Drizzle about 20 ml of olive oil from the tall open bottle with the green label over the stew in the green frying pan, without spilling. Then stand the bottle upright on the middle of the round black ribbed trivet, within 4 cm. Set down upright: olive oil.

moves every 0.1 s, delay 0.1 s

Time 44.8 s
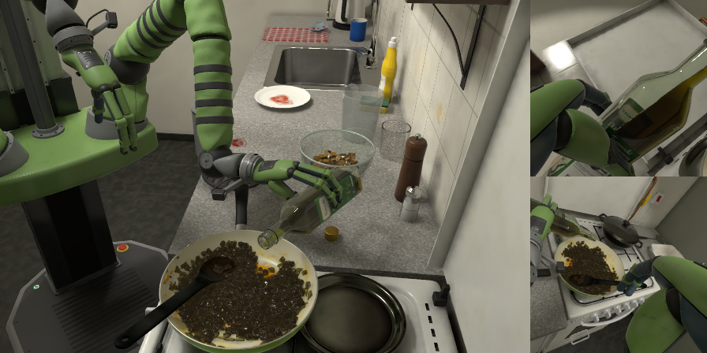C533 R429598435500600500562500421118t515472641i523610644m506610644e320513463 L527636424576557467452582532067t515501646i523420644m506417645e464550509

hold
hold
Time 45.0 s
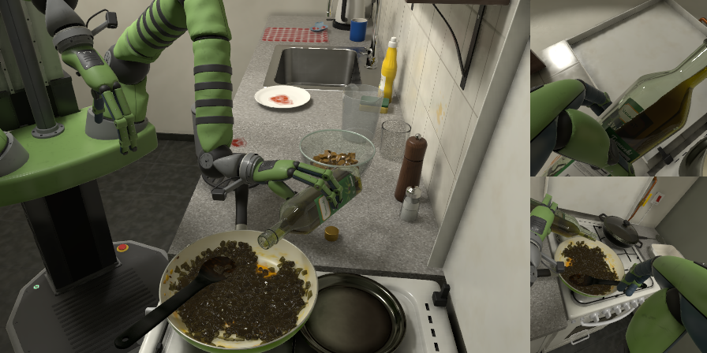C533 R429598435500600500562500421118t515472641i523610644m506610644e320513463 L527636424576557467452582532067t515501646i523420644m506417645e464550509

hold
hold
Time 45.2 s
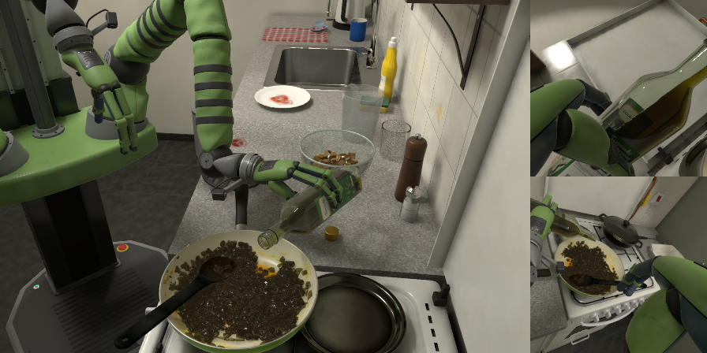C533 R429598435500600500562500421118t515472641i523610644m506610644e320513463 L527636424576557467452582532067t515501646i523420644m506417645e464550509

hold
hold
